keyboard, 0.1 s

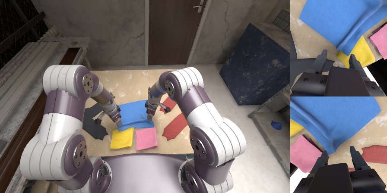R 43 704 403, -4 100 0, 36 2 93, 66. L -178 688 351, 3 100 1, 69 -2 -72, 66. Base. Head 0 52. Camera 1599, 0 79 62, 100 0 0

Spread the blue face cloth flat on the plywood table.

R> d3 w4 q3 j1 L> a5 w4 e3 l1
